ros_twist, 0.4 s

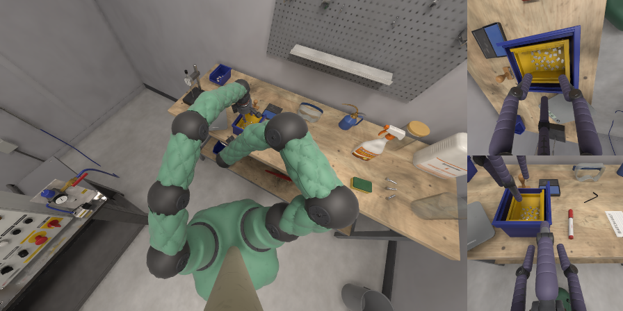R 483 -197 134, 62 -61 -49, -40 -79 46, 49. L 614 -237 168, 17 -22 -96, -86 44 -26, 51. Camera 37 -17 869, 44 -11 -89, -24 -97 0

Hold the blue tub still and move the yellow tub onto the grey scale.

right_twist: {linear: {x: 0.031, y: 0.005, z: -0.043}, angular: {x: -0.19, y: -0.26, z: -0.05}}
right_gripper: {position: 0.049}
left_twist: {linear: {x: 0.023, y: -0.065, z: -0.044}, angular: {x: -0.10, y: -0.01, z: 0.31}}
left_gripper: {position: 0.051}
